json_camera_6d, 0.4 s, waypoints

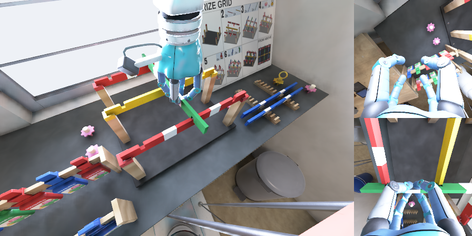R 4 -49 293, 0 58 81, 23 -79 57, 9, tips 0 -10 122, 10 0 122, 0 12 122, -12 0 122. L -373 -34 157, 0 59 81, 69 -58 43, 49, tips 0 31 123, 31 0 123, 0 -31 123, -31 0 123. Base. Head -20 54. Camera 1123, 0 -59 -81
{"right": {"position": [0.004, -0.049, 0.293], "rotation": [-0.974, -0.182, 0.133, 0.225, -0.794, 0.565], "gripper": 0.009, "thumb": [0.000, -0.010, 0.122], "index": [0.010, 0.000, 0.122], "middle": [0.000, 0.012, 0.122], "ring": [-0.012, 0.000, 0.122]}, "left": {"position": [-0.373, -0.034, 0.157], "rotation": [-0.727, -0.555, 0.404, 0.687, -0.585, 0.432], "gripper": 0.049, "thumb": [0.000, 0.031, 0.123], "index": [0.031, 0.000, 0.123], "middle": [0.000, -0.031, 0.123], "ring": [-0.031, 0.000, 0.123]}, "base": [0.000, 0.000, 0.000], "head": [-0.350, 0.941]}

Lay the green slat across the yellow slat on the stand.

{"right": {"position": [0.004, -0.043, 0.301], "rotation": [-0.974, -0.182, 0.131, 0.225, -0.794, 0.565], "gripper": 0.000, "thumb": [0.000, 0.007, 0.111], "index": [-0.017, 0.000, 0.102], "middle": [0.002, -0.014, 0.104], "ring": [0.013, 0.000, 0.104]}, "left": {"position": [-0.373, -0.034, 0.157], "rotation": [-0.727, -0.555, 0.404, 0.687, -0.585, 0.432], "gripper": 0.048, "thumb": [0.000, 0.030, 0.123], "index": [0.031, 0.000, 0.123], "middle": [0.000, -0.031, 0.123], "ring": [-0.031, 0.000, 0.123]}, "base": [0.000, 0.000, 0.000], "head": [-0.351, 0.941]}
